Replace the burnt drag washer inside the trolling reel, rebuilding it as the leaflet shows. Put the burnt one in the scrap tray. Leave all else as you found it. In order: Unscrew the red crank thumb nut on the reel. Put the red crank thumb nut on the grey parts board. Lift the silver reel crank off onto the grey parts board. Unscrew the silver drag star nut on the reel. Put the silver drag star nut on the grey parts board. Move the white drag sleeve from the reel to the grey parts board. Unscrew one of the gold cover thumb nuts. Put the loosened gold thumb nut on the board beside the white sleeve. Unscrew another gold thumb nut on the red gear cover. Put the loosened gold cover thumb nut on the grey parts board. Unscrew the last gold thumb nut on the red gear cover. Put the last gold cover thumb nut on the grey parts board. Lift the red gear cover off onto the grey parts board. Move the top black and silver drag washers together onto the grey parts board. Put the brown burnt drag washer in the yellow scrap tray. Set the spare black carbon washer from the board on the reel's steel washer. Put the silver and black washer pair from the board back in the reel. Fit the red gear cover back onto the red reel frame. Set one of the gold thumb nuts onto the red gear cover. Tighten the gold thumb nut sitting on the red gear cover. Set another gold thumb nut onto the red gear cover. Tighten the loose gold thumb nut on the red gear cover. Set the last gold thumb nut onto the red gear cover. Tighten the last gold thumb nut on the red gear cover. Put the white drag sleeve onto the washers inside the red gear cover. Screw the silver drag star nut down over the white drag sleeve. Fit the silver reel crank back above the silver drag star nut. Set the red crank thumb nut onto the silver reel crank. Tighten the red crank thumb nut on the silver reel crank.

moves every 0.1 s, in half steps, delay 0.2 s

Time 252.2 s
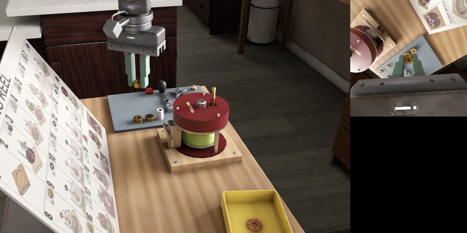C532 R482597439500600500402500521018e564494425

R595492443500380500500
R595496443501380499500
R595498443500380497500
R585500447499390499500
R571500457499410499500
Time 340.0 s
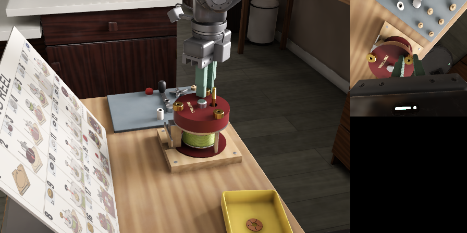C532 R517600436500600501567500574020e582477423

R503498500500622500500
R503498500500622500500
R501498499500620500500
R501498499500620500500
R501498499500622500500
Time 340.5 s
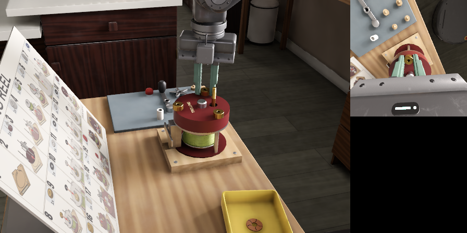C532 R517600436500600500596500471020e582477423

R501498499500622500500
R501498499500596500500
R501498499500548500500
hold
hold
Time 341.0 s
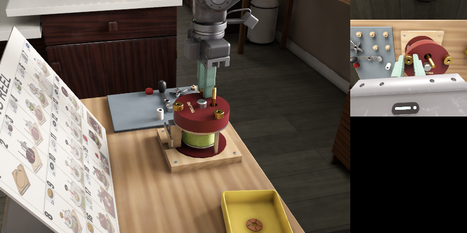C532 R517600436501600500530500404020e582477423

R501498499500500500510
R501498499500500500506
hold
hold
hold
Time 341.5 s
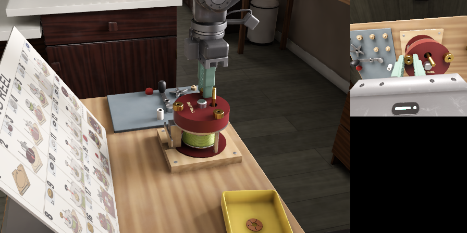C532 R517600436501600500527500404020e582477423

hold
R501498501500490500500
R501498501500448500500
R501500501500404500500
R503500500500384500500
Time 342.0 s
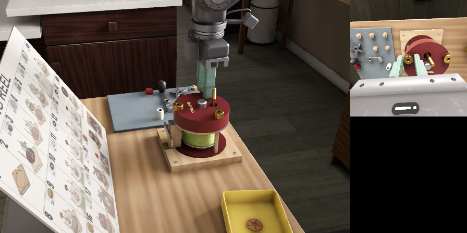C532 R517600435501600500542500409026e582477423

R503498500499380501500
R501498501499378501500
R501498501500378500500
R501498501500378500500
R503498500500378500500
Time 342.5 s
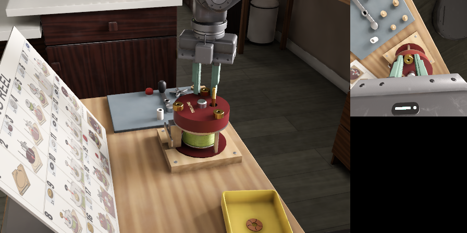C532 R517600436500600500600500497026e582477423

R503500500500380500500
R503500500500380500500
R501498501500378500500
R501498501500378500500
R501498501500378500500
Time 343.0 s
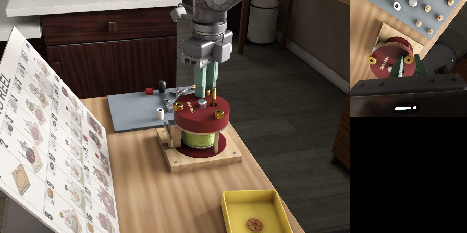C532 R517600436500600500546500589026e582477423

R503498500500378500500
R503498500500378500500
R501500499500378500500
R500500500500378500500
R501498501500380500500
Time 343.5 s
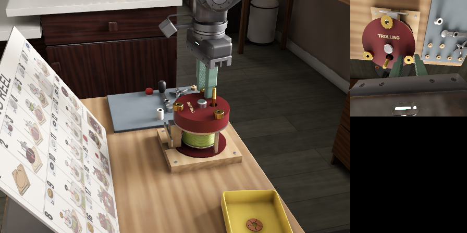C532 R517600435500600500440500580026e582477423

R503498500500380500500
R503498500500378500500
R503498500500378500500
R501498501500378500500
R501498501500378500500
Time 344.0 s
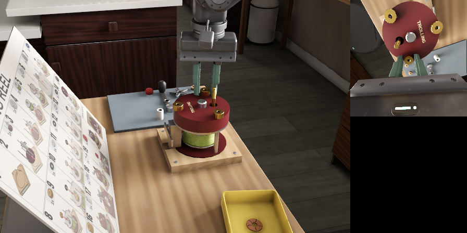C532 R517600435500600500402500481026e582477423

R501500501500378500500
R503500500499378501500
R503498500499388501500
R501498501500430500500
R501498501500474500500
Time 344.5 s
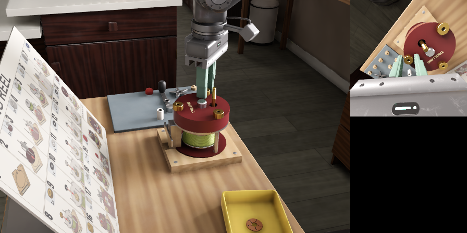C532 R517600435500600500473500404026e583477423

hold
R503498500500500500500
R503500500500500500474
hold
hold
hold
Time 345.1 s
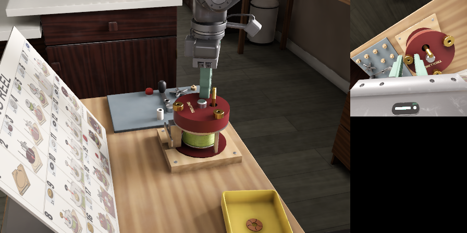C532 R517600435500600500484500401026e582477423

hold
hold
R501498501500508500500
R501498501500550500500
R501498501500594500500
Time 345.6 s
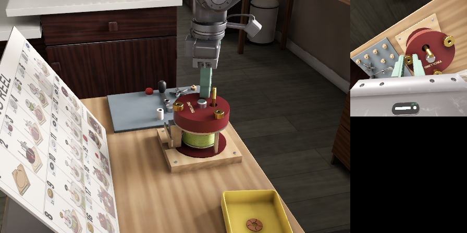C532 R517600436500600500482500402018e582477423

R501498501500616500500
R501498501500622500500
R501498501500622500500
R501498501500622500500
R501498501500622500500
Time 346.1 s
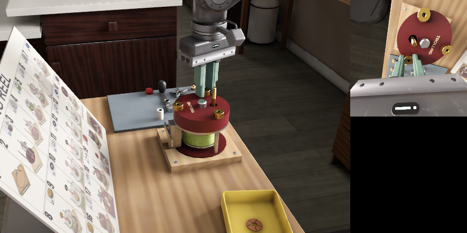C532 R517600435500600500412500452018e582477423

R501498501500622500500
R503498500500622500500
R503498500500622500500
R503498500500620500500
R503498500500620500500
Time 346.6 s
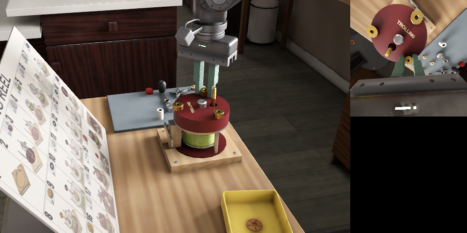C532 R517600435500600500426500568018e582477423

R503498500500622500500
R503498500500622500500
R503498500500622500500
R503498500500622500500
R503498500500622500500
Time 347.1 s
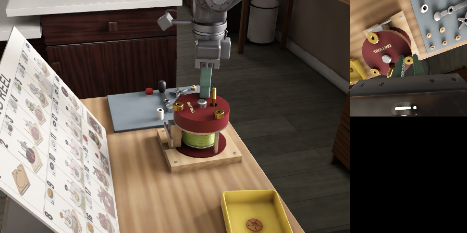C532 R517600436500600500517500598018e582477423

R503498500500622500500
R503498500500622500500
R503498500500622500500
R503498500500622500500
R503498500500622500500
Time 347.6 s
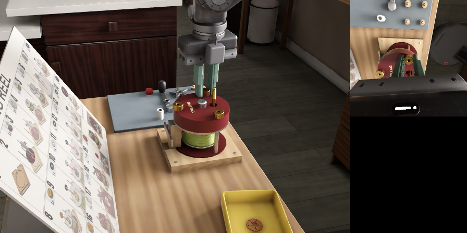C532 R517600436500600500596500527018e582477423

R501498499500622500500
R501498499500620500500
R501498499500620500500
R501498499500614500500
R501498499500572500500
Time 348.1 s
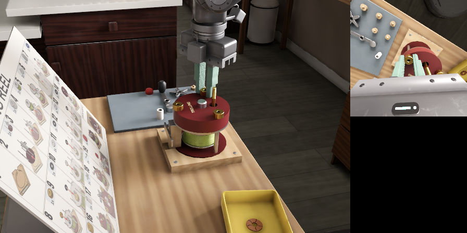C532 R517601436500600500566500425018e582477423

R501498499500528500500
hold
hold
R501498499500498500510
R501498499500498500508
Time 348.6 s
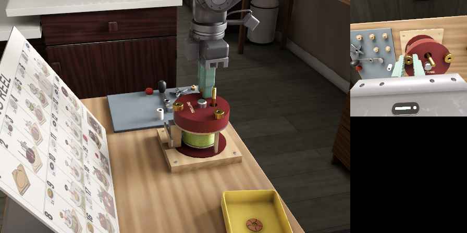C532 R517601436500600500527500404018e582477423

hold
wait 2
R501498501
R501498501500490500500
R501498501500450500500
R503498500500406500500
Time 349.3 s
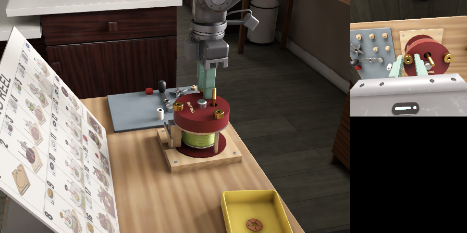C532 R517600435500600500528500404026e582477423

R503500500500384500500
R501500501500378500500
R501498501500378500500
R501498501499378501500
R503498500500378500500
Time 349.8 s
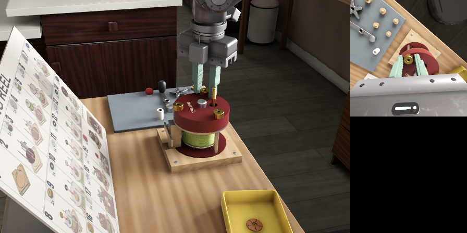C532 R517601435500600501593500464026e582477423

R503498500500378500500
R503498500500378500500
R501500501500380500500
R501500501500380500500
R501498501500378500500
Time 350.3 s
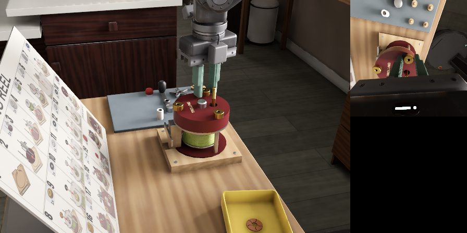C532 R517600435500600500580500560026e583477423

R503498500500378500500
R503498500500378500500
R501498499500378500500
R500498500500378500500
R501500501500378500500
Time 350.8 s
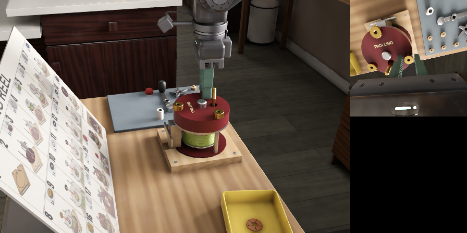C532 R517600435500600500470500595026e582477423

R501500501500378500500
R503498500500380500500
R503498500500380500500
R503498500500378500500
R501498501500378500500
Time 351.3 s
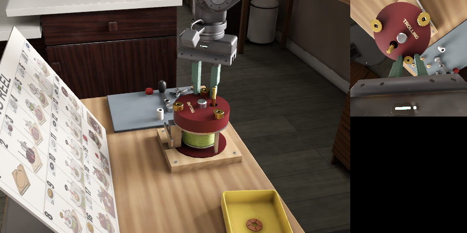C532 R517600435500600500401500515026e582477423

R501498501500378500500
R503500500499378501500
R503500500499378501500
R501498501500388500500
R501498501500428500500
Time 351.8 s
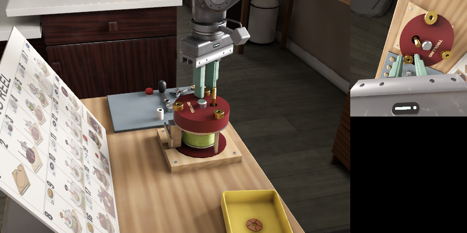C532 R517601435500600500444500417026e582477423

hold
hold
hold
R503498500500500500474
hold
hold
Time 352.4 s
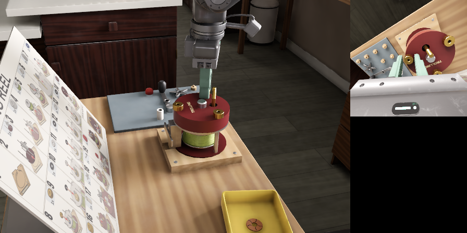C532 R517600436501600500484500401026e582477423

hold
hold
hold
R501498501500526500500
R501500501500574500500
R501500501501610501500
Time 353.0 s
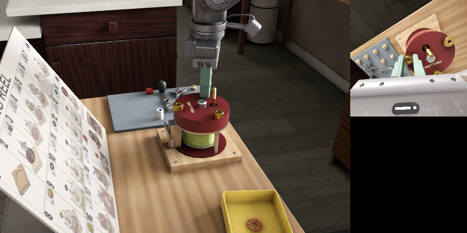C532 R517600436501600500477500403019e582477423

R501498501501620501500
R501498501500622500500
R501500501500622500500
R501498501500622500500
R501498501500622500500
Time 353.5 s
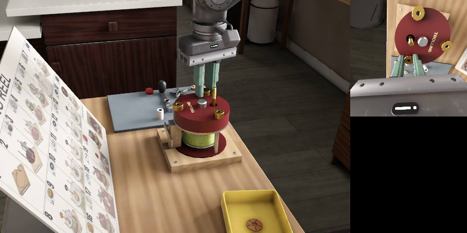C532 R517600435500600500404500473019e582477423

R501498501500622500500
R501498501500620500500
R503498500500620500500
R503498500500622500500
R503498500500622500500
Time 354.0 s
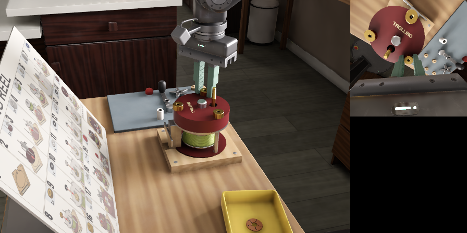C532 R517600435500600500434500575019e582477423

R503498500500622500500
R503500500500622500500
R503500500500622500500
R503500500500622500500
R503498500500622500500
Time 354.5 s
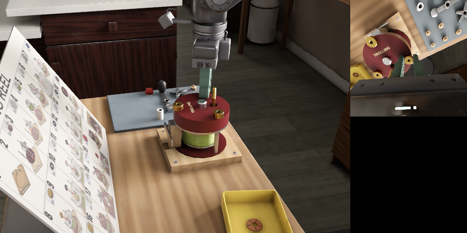C532 R517600436500600500529500596019e582477423

R503498500500622500500
R503500500500622500500
R503500500500622500500
R503498500500622500500
R503498500500620500500
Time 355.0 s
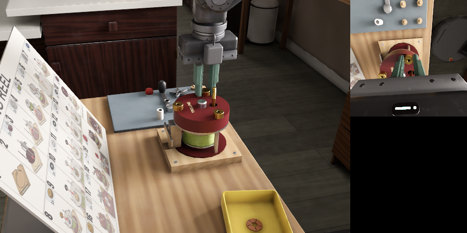C532 R517601436500600500599500516019e582477423

R501500499500620500500
R501498499500622500500
R501498499500622500500
R501498499500596500500
R501498499500548500500
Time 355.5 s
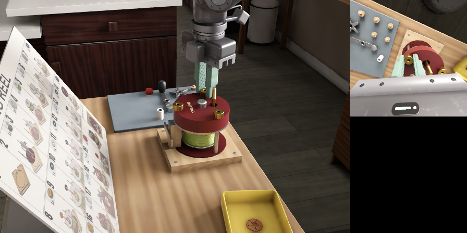C532 R517601436500600500548500412019e582477423

hold
hold
R501498499500498500510
R500498500500498500506
hold
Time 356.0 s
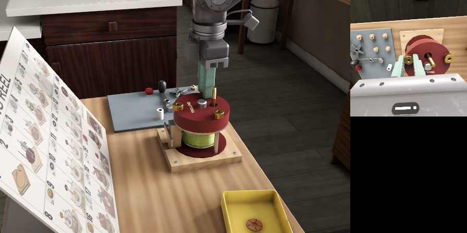C532 R517601436501600500528500404019e582477423

R503500500500500500500
R503500500500492500500
R503498500500450500500
R501498501500406500500
R501498501500384500500
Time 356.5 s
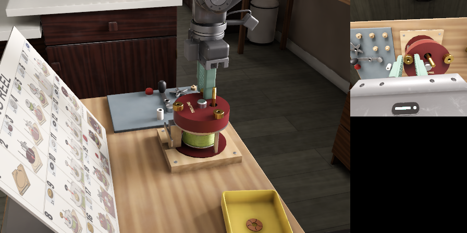C532 R517601435501600500542500409025e582477423

R501498501499380501500
R503498500499380501500
R503498500500380500500
R503500500500378500500
R501500501500378500500
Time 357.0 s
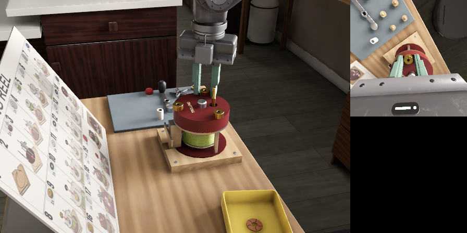C532 R517600435500600500600500495025e582477423

R501498501500380500500
R501498501500380500500
R503498500500380500500
R503500500500380500500
R501498499500380500500
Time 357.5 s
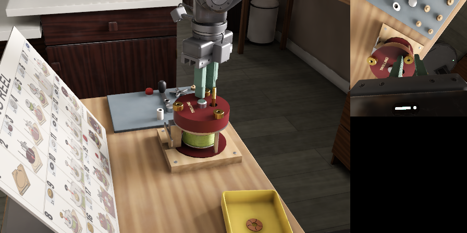C532 R517601436500600500548500588025e582477423

R500498500500380500500
R501498501500380500500
R501500501500388500500
R503500500500428500500
hold
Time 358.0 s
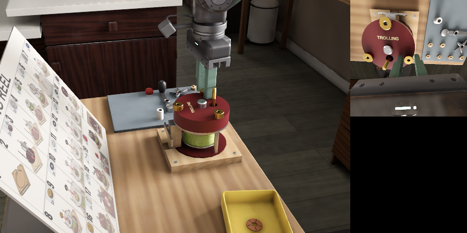C532 R517601436500600500445500583025e582477423

R503498500500496500500
hold
hold
R501498501500500500474
hold
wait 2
